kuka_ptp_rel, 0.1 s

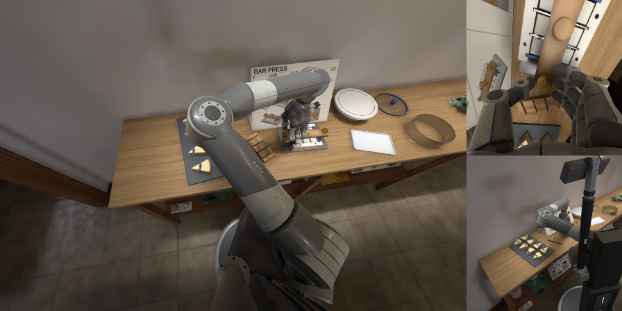R joints -69 69 -87 112 43 96 71, 546 98 88, 0 0 -100, -78 -63 0, 33, tips 0 -29 176, 30 26 178, 0 27 178, -30 27 178. Torso joints 784. Base. Camera 1 179 754, 44 16 -88, 34 -94 0

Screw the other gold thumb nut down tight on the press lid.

PTP_REL {A1 0.40, A2 -2.71, A3 1.93, A4 0.09, A5 -0.64, A6 -3.20, A7 -10.44}
